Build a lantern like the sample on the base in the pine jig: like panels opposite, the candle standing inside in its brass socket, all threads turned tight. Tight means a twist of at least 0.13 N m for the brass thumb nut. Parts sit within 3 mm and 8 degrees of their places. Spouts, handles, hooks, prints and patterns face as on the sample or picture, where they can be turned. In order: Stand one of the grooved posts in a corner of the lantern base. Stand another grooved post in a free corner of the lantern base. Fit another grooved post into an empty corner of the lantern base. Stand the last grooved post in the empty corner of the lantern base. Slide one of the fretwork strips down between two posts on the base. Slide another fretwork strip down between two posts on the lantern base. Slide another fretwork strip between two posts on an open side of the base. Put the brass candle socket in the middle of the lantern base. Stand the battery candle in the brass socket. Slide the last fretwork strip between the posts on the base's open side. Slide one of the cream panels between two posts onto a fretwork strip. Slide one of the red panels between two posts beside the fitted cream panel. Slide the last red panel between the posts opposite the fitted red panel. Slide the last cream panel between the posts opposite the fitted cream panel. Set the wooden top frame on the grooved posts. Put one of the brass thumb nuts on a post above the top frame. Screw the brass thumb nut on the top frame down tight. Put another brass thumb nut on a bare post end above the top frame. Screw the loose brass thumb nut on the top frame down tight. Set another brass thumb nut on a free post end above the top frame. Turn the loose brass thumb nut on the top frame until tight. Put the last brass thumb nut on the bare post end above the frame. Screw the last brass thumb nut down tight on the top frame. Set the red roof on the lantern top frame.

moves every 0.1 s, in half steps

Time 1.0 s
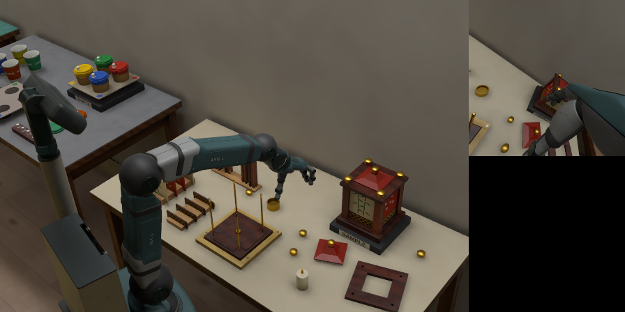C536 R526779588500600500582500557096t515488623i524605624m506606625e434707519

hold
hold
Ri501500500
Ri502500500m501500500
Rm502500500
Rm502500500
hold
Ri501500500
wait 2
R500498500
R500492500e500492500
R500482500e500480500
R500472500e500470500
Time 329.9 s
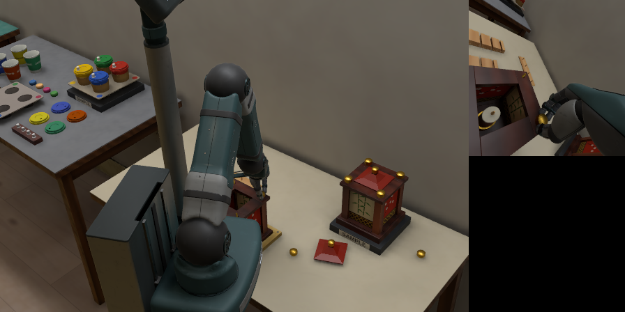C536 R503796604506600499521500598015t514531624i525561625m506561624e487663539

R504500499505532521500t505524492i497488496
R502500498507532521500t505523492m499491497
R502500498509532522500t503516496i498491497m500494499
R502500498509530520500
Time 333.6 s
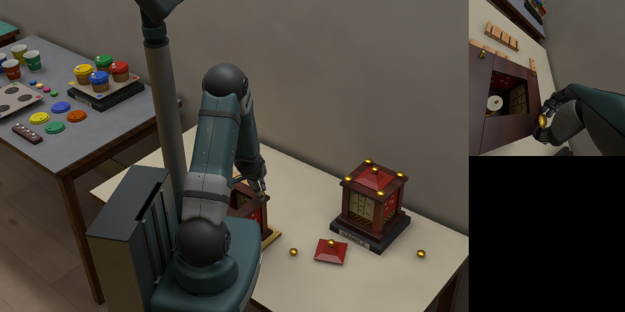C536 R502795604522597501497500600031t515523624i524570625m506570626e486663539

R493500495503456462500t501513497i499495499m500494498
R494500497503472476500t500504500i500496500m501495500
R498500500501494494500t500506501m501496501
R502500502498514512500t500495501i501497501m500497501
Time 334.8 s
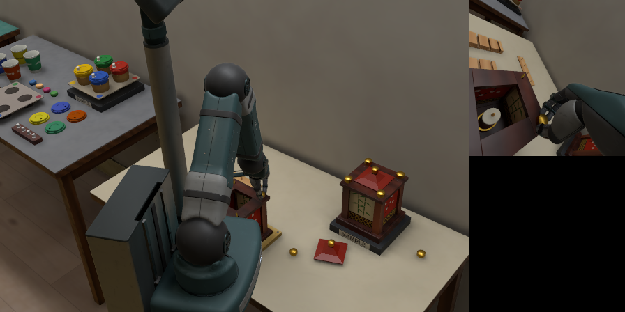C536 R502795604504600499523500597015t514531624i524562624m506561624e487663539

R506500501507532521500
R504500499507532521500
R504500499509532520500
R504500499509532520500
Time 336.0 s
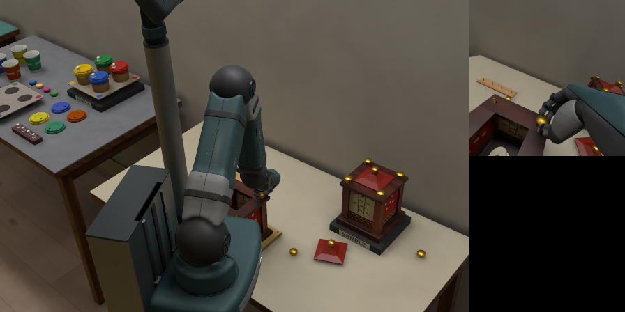C536 R503795604473592528572500569015t511532624i524561624m506562625e490665540

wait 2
Rt505514496i498494498m500493497
Rt500500501i500499500m500499500
Rt500498500i500502500m500502500
R500500500t501497499i500504500m500505500
Rt502493499i500509500m500509500
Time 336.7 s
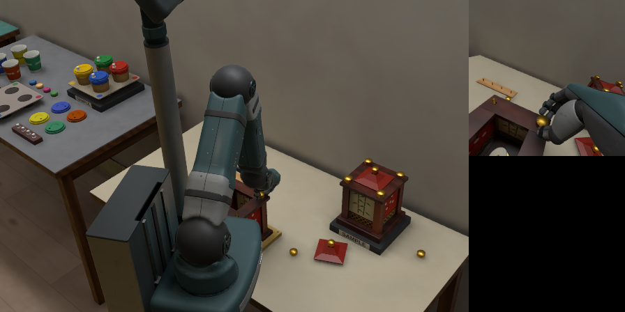C536 R503795604473592528572500569020t511528624i525563624m506564625e490665540

Rt504492500i500509500
Rt503495501i500505501m500504501
Rt502499501i499501501
Rm501500500
Rt501501500
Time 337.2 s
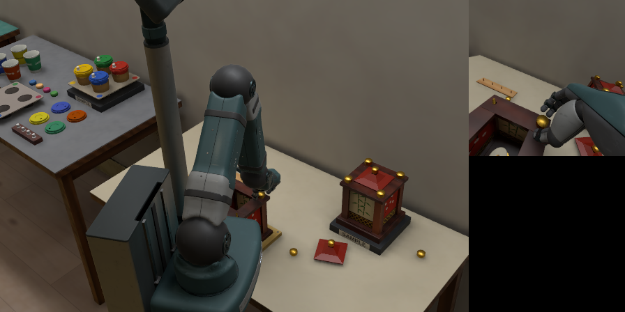C536 R503795604473592528572500569034t514522624i524571625m506571625e490665540

hold
hold
R500500502490482486500
R497500506479462475500
R495498505476454468500
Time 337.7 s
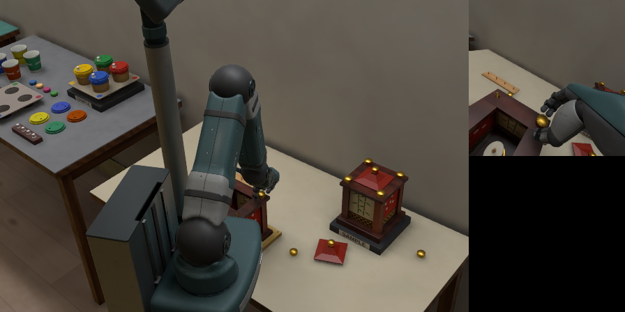C536 R503795604476595522566499575033t515523624i524571626m507571625e489664539

R495498505480452469500
R495498505484452469500
R493500503486452470500
R494500501490452468500
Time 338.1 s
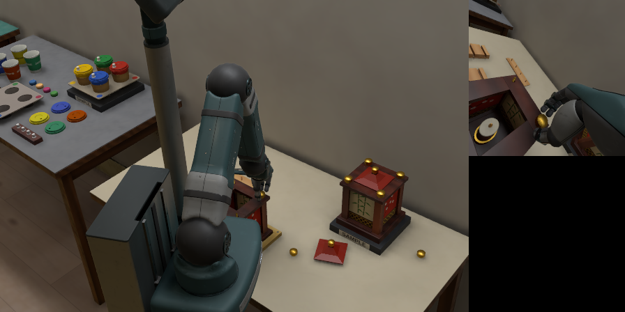C536 R503796604498600501532500595033t515523624i524571626m507571625e487663539

R494500501492454469500
R492500499495454467500
R492500499499452465500t500505500i500494500m500495500
R492500497503452462500t500503500i500498500m500499500
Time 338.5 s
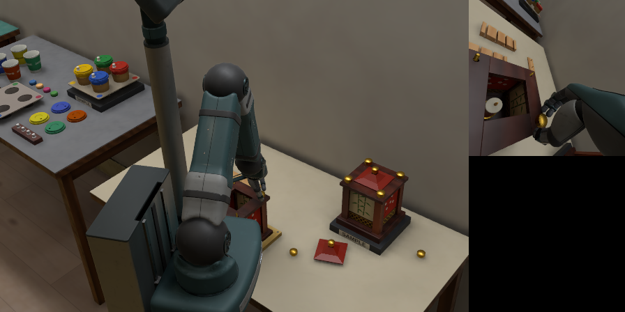C536 R502795604522597501498500600031t515524624i524569626m507570625e486663539

R493500495505454462500t501512498i500494499m499495499
R494500497503472476500t500504500i500494500m500495500
R498500500501494494500i500495500m500496500
R502500502498514512500t500496501i500501500m500496501
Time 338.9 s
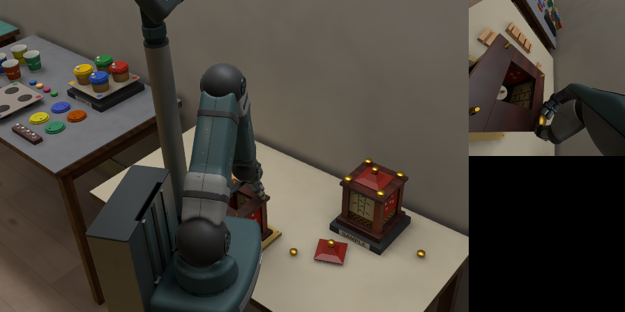C536 R502795604538592509477500597021t515528624i524564626m506564625e484664540

R504500503495526521500m500496500
R504500501496530526500t500501500i500499500m500498500
R504500501498532526500t501514496i499492498m500496497
R504500501499532524500t502526492i498486496m499491495
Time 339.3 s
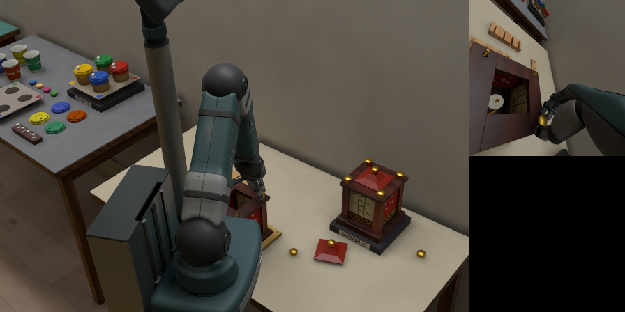C536 R502795604522597501497500600019t515529624i524563625m506562625e485663539

R506500501501532524500t502523492
R506498501503532523500t503520494i499490497
R506498501503532521500t504521493i498490497m500491497
R506498499505530521500t505524491i498488496m500489496
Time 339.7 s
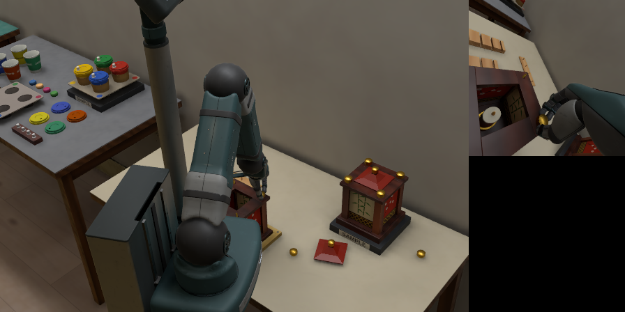C536 R502796604506600499521500598015t512530624i524561625m506562624e487663539

R506500499507532521500t507527489i498488495m500488495
R506500499507532521500t507529489i498487495m499487495
R507498497507532521500
R507498497509532520500t509528488
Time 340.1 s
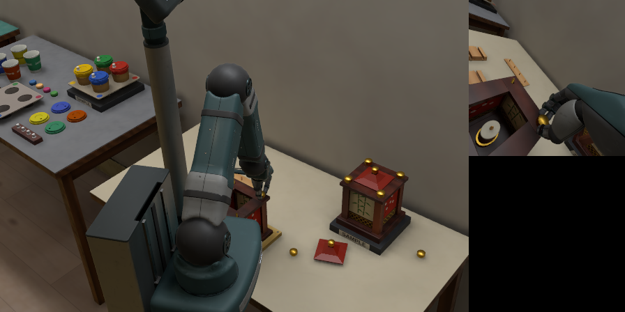C536 R502796604492600503540500592015t511531624i524560625m506562624e488663539

R507500497511532520500
R505500497513532520500t509526489m500488495
R505498497515532520500
R505498495517532521500
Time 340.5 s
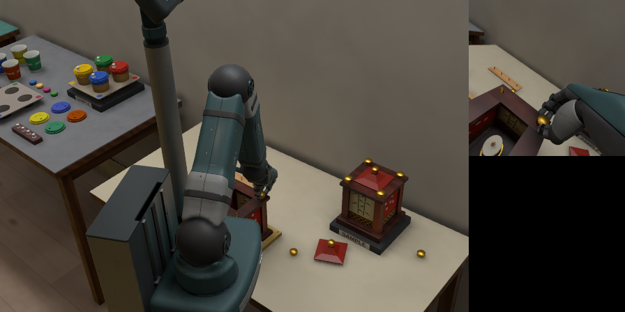C536 R503795604478596517562500579015t511531623i525560625m507562624e489664539

R505498495517528519500t510526490
R503498496510518512500
R502498498505508507500t512526490
R502500500502504502500
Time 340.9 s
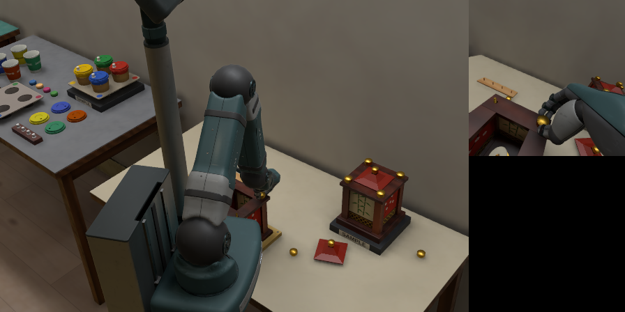C536 R503795604473592528572500569015t510531623i525560625m507563624e490665540

hold
Rt514526490
hold
hold
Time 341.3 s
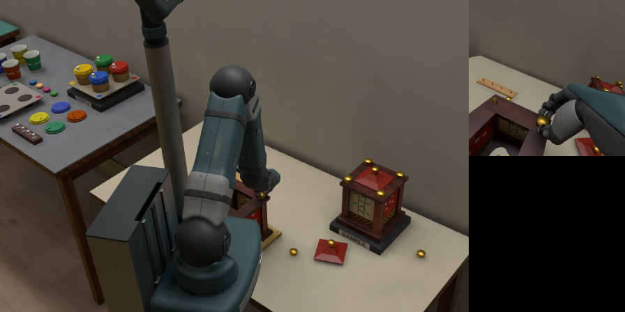C536 R503795604473592529572500569015t511531623i525560625m507562624e490665540

Rt507514497i498494498m499493498
Rt499500500i500499500m500499500
Rt499498500i500502500m500502500
R500500498t500497499i500504500m500505500
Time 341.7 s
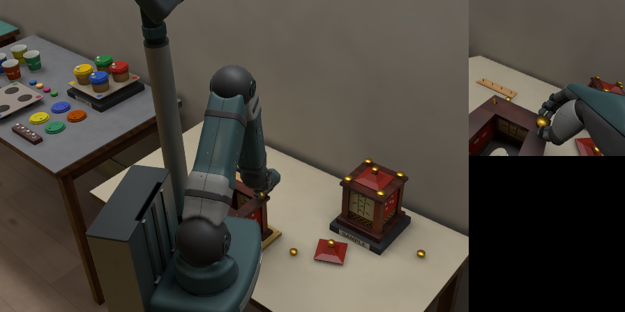C536 R503795604473592529572500569019t509528624i525561625m507564624e490665540

Rt503493500i500510500m500509500
Rt504493500i500511500
Rt504496501i499507500m500503501
Ri499502500
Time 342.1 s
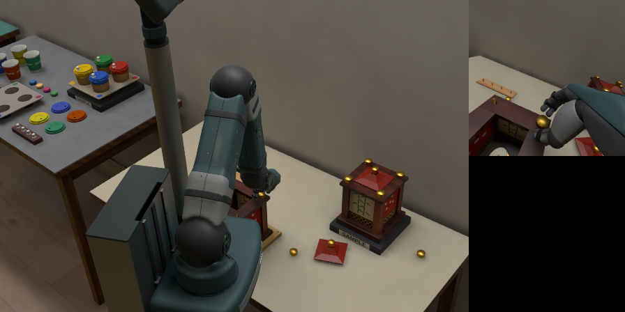C536 R503795604473592529573500569034t513522624i525571625m507571625e490665540

hold
Rt501501500
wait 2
R498500502488482486500
R495500503477462474500
R495498503476454468500
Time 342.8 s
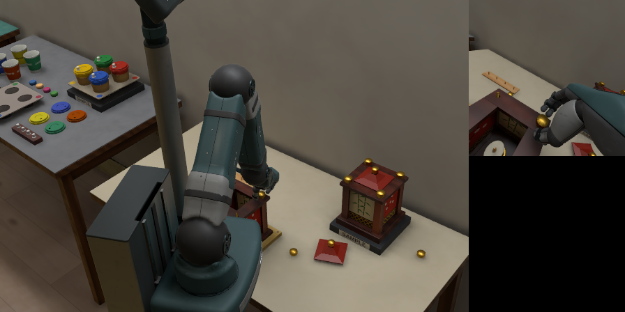C536 R503796604478596518563500578033t515523624i524571625m507571625e489664539

R495498503480452469500
R493498503484452469500
R493500503486452470500
R493500503490454468500
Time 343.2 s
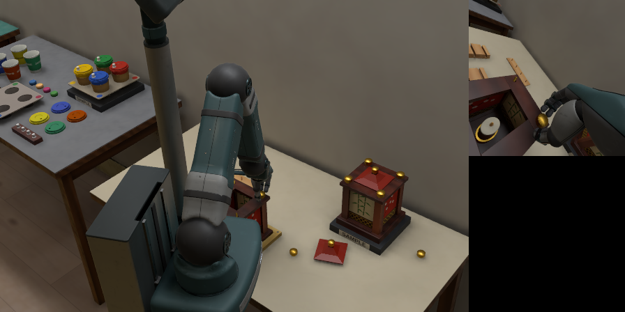C536 R503795604498600501532500595033t515523624i524571625m507571625e487663539

R494500501492454469500
R492500499495454467500
R492500499499452465500t500505500i500495500m499494500
R492500497503452462500t500511500i500489500m499489500
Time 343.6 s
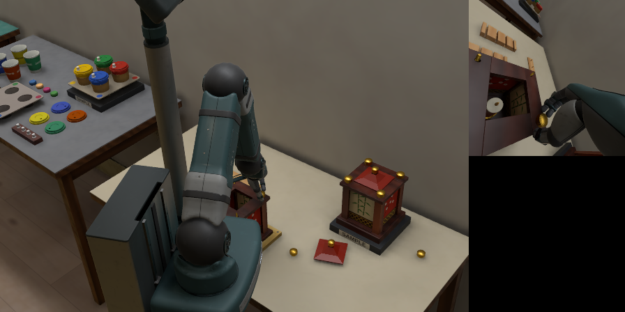C536 R502795604522598501498500600031t515524624i524570625m507569625e486663539

R493500495503454462500t500506500i500494500m500498499
R494500497503472476500t501509498i499496499m500496498
R498500500501494494500t502519494i498492497m500491496
R502500500498512512500t503528489i498487495m499485494
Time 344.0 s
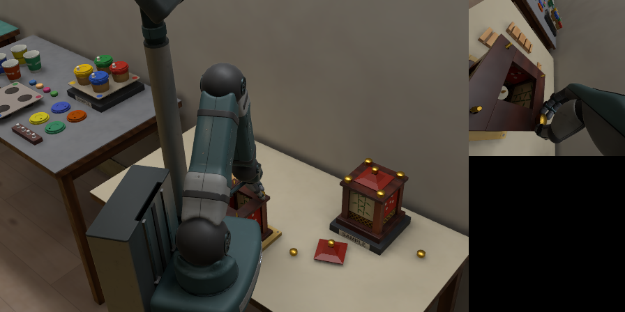C536 R502795604538592509477500597018t515531624i523564625m506564625e484664540

R502498502497526522500t502521492i499490497m499489496
R504500503496532526500t502522492i499489497m499488496
R504500503498532526500t502522492
R504500501499532524500t504525490i498488496m500487495
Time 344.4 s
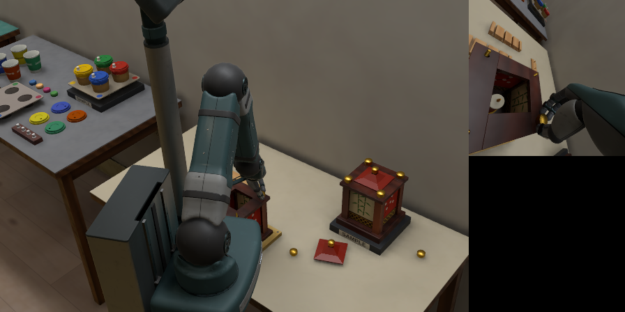C536 R502795604525597502494500600015t514532624i524562625m506562625e485663539

R506500501501532524500t506529488i497488496m500486494
R506500501503532523500t507532486i497486495m500484493
R506500499503532521500
R506500499503532521500t509531486i498488495
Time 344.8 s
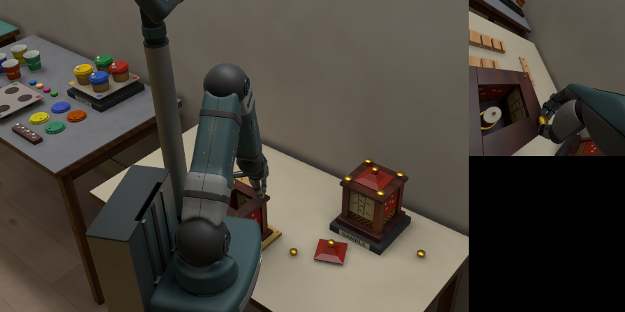C536 R502795604506600499520500598014t510532623i524561624m507563625e487663539

R507500497505532521500t510530487m498485494
R507500497507532521500t512529488i498490496
R507500497509532522500t512527489
R507500495509532522500t513526489i498491496m500485494
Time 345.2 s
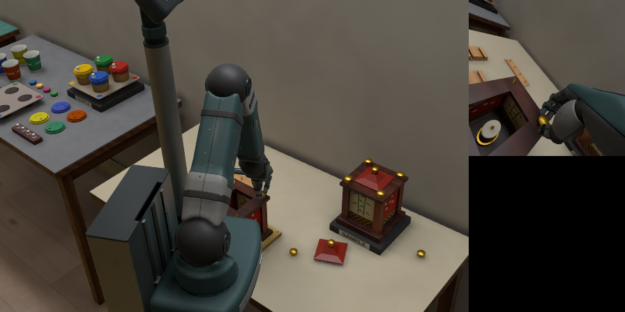C536 R502795604493600503539500592014t509533623i524560624m505563625e488663539

R507500495511532522500t513526490m500486495
R507500495513532520500t514524490
R505500495515532520500
R505500495517532521500
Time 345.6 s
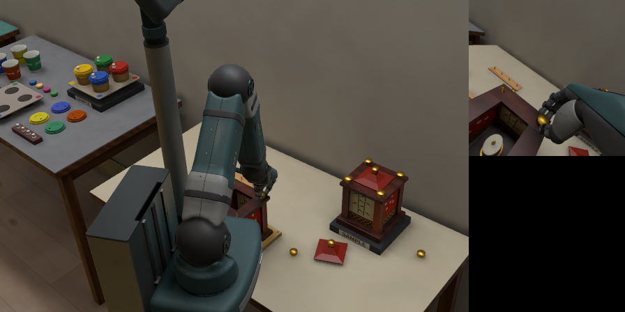C536 R503795604480597515559499581014t509534623i525562625m506563625e489664539

R505500497515530520500t515524490i496488495m499485493
R503500496510520514500
R502500498t517525490i497488496
R502500498502504502500t518526489i497487495m500484492
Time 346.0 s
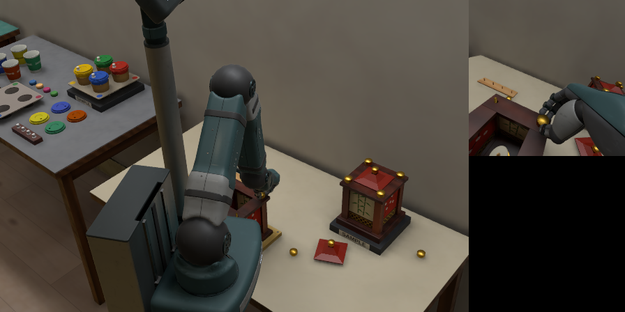C536 R503795603473592528572500569013t508534622i524562624m505564625e489665539

hold
hold
R504500501498500500500
Rt519527488
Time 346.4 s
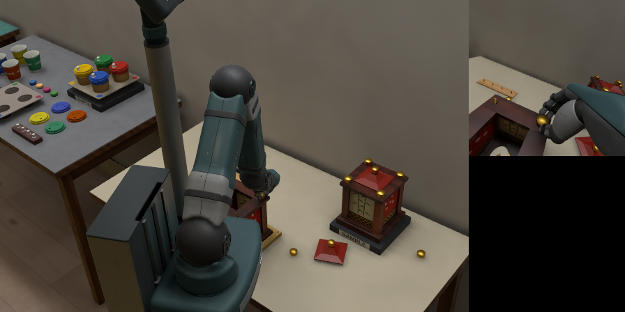C536 R503795603473592529572500569013t508534622i524562624m505563625e489665540

hold
Rt514521493i498490497m500487495
Rt505507498i499497499m500496498
Rt500499500i500501500m500501500
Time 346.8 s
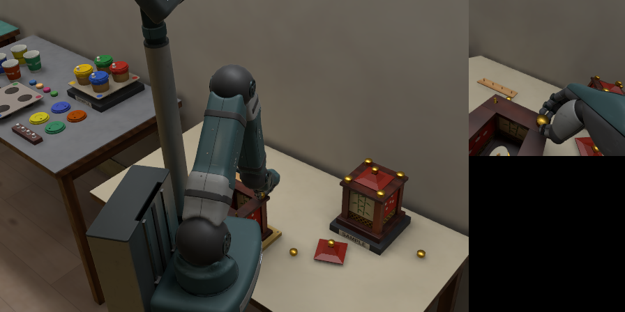C536 R503795603473592529572500569014t508534623i524562625m506563625e489665540

Rt500497500i500503500m500503500
Rt501495500i500505500m500505500
Rt505490501i500509500m500508500
Rt507491501i500508500m500505500
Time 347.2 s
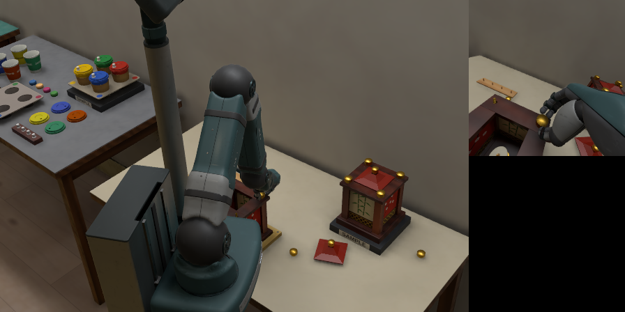C536 R503795603473592529572500569026t509528623i524568625m506569625e490665539

Rt506495501i500503501
Rm501500500
hold
hold
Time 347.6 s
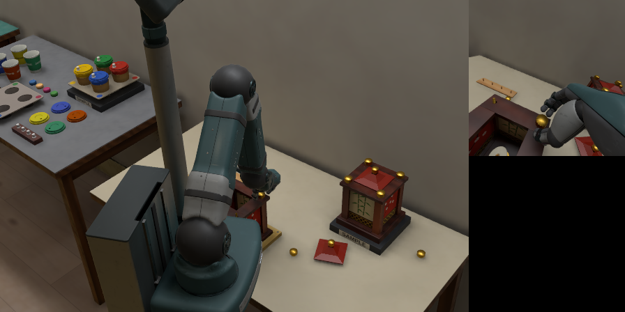C536 R503795603473592529573500569033t514523624i524571626m507571625e490665539

R498480500
R500460498
R505458493498498498500
R514476486495494493500t501499501i500502500m500501500
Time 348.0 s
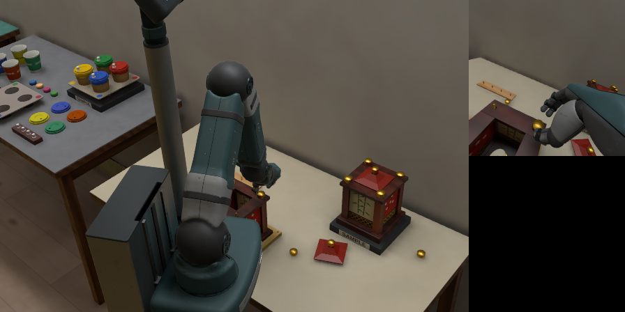C536 R503789603473592528572500569033t515523624i524571626m507571625e488660535

R530508472490488484500
R546538458485484478500i500501500
R558554448481480475500
R560558446479480475500
